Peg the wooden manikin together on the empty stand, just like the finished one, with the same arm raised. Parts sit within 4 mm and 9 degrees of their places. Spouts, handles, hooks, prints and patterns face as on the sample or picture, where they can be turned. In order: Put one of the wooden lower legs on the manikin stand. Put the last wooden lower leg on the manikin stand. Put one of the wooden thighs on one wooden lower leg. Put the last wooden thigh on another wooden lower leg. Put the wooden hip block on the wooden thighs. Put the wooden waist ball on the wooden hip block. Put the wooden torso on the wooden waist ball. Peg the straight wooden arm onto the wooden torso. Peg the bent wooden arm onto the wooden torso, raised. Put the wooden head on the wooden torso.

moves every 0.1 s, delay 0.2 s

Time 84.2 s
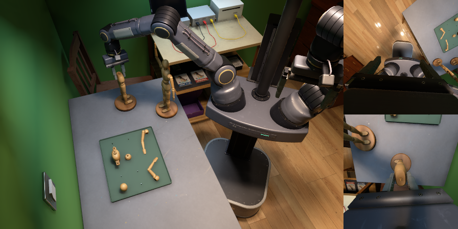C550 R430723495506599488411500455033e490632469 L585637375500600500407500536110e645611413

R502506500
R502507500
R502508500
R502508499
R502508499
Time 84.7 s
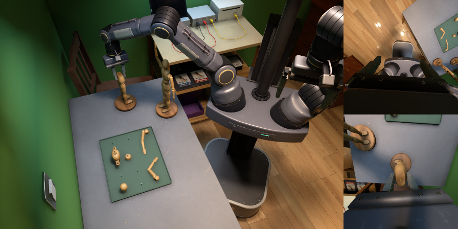C550 R430724495506599488411500455033e489632469 L585637375500600500407500536110e645611413

R502506500
R502503500
R502500500
R502498500
hold
hold
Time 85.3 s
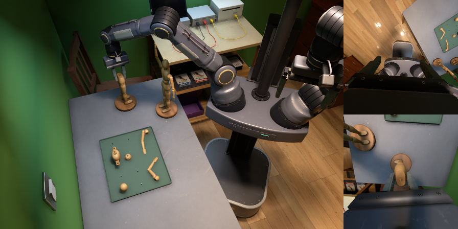C550 R430725495506599488411500455033e489632469 L585637375500600500407500536110e645611413

R502498501500500500516
R501498501
hold
hold
hold
hold
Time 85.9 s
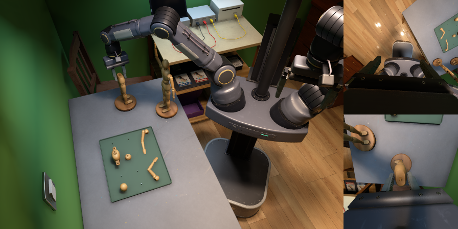C550 R430724495506599488411500455049e489632469 L585637375500600500407500536110e645611413

R501498500
R502493500
R503489499500499501500
R507492492500495501500
R513500481501492500500
R519508469501488501500
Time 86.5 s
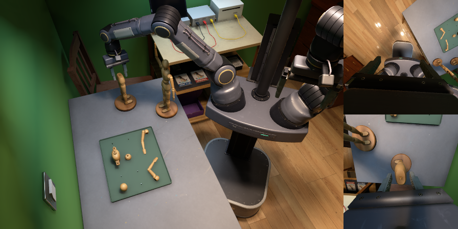C550 R431722494506599488412499453049e492630469 L585637375500600500407500536110e645611413

R523514462501484501500
R521517458502481501500
R516518456502480502500
R512519454501480502500e503500484
R508520453501482502500
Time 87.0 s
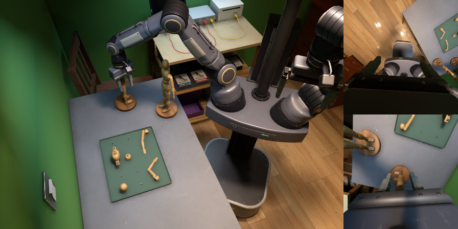C550 R441728475507600493428500430049e499624465 L585637375500600500407500536110e645611413

R505520453501484501500
R504520453501484501500
R502520453501484502500
R501520452501483502500
R501520452500482502500
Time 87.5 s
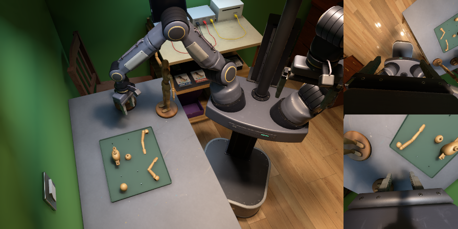C550 R444740449506600497455500411049e497628453 L585637375500600500407500536110e645611413

R501520452500482503500
R500519454500483503500e495517472
R500519453500483502500e495519471
R501517459500486502500e496519475
R501515465499489502500e497517479
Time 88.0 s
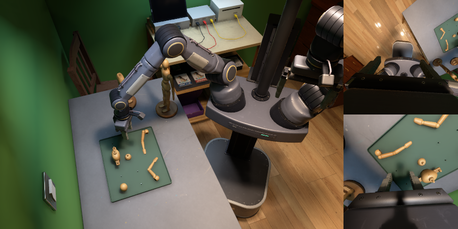C550 R443751423502600500487500401049e493637439 L585637375500600500407500536110e645611413

R501510474499494501500
R500506484
R501503492500499500500
hold
hold
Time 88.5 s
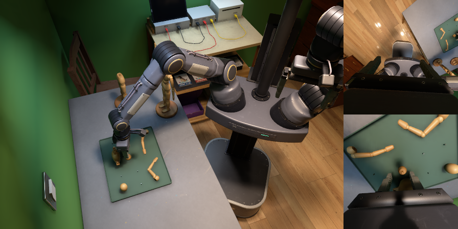C550 R443758407501600500501500400049e493643431 L585637375500600500407500536110e645611413

hold
R501503501500495501500
R501509502500490501500e493505504
R501516502500491500500e488510506
R501520502500494500500e486513505
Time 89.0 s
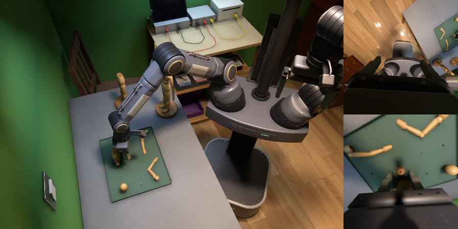C550 R443759407500600500507500400049e491644432 L585637375500600500407500536110e645611413

R501518500e489512503
R501512500
R501505500
hold
R501499501
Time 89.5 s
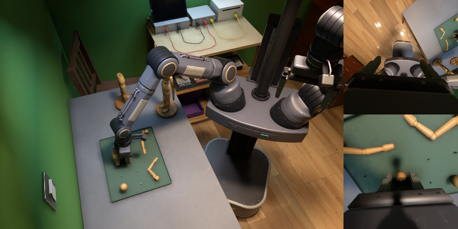C550 R443768407500600500514500401049e487649433 L585637375500600500407500536110e645611413

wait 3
R501499500500500500460
R501499500500500500460
R501499500500500500460
R501499501500500500460
R501499501499500500469
